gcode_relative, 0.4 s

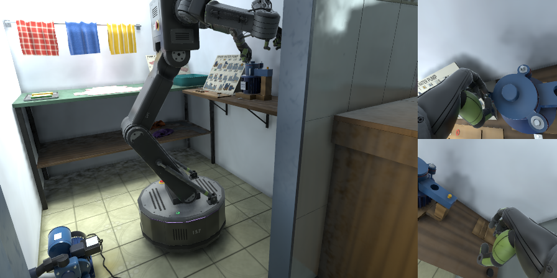R 472 -184 1036, 1 0 -100, 99 14 1, 23, tips 17 21 106, 17 73 107, 6 44 74, -10 40 66, -21 39 60. L 523 162 966, 0 1 -100, -86 -51 0, 2, tips 18 -34 105, 18 -59 107, 7 -43 70, -9 -40 62, -21 -39 56. Base. Camera -329 -1296 1027, 35 88 -32, 93 -38 -3

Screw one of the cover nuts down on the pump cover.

T1 G91 G1 X0.0 Y1.0 Z0.1 A0.0 B0.0 C0.0 S23.6
T2 G91 G1 X2.1 Y0.7 Z-1.3 A-0.1 B0.0 C-43.1 S0.0
T2 M100 (thumb) 0.2 -2.7 -1.4
T2 M100 (index) 0.3 1.4 -1.0
T2 M100 (middle) 0.1 -0.1 -3.6
T2 M100 (ring) -0.5 0.1 -2.9
T2 M100 (little) -0.6 -0.3 -2.4
